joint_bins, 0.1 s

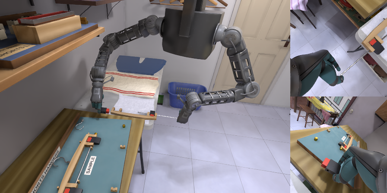R joints 38 61 -58 96 63 -41 -2, 558 -311 877, 3 -5 -100, 84 54 0, 18, tips 15 23 124, 15 70 125, 7 44 64, -10 41 57. L joints 0 36 -42 116 41 -85 63, 247 100 782, -68 -32 -65, -68 -5 73, 8, tips 16 -30 123, 16 -62 124, 6 -44 72, -10 -40 64. Torso joints 416. Base. Camera 1095 288 1500, -73 -39 -56, -50 87 4

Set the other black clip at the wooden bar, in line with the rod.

119 132 132 141 100 118 168 10 128 128 128 128 128 128 128 129 128 128 129 127 122 132 132 131 128 133 132 38 128 132 129 127 123 129 128 128 129 128 128 129 128 128 128 128
